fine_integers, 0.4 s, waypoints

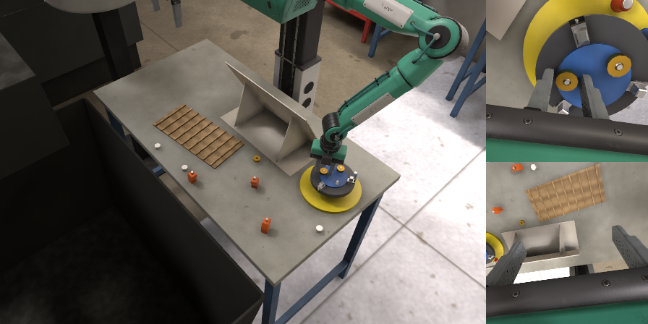R 501 5 1400, 0 0 -100, 0 -100 0, 110. L 270 517 952, 0 0 -100, -53 85 0, 34. Base. Camera 1043 1001 2023, -42 -50 -76, -76 65 -1
50117,511,140012,31395,-1,-32,11000,26967,51663,95224,-8703,30169,-49,3417,0,0,0

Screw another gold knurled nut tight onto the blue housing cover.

50113,503,140012,31396,-1,-21,11000,27012,51690,95209,-8696,30185,-63,17,0,-3,-3
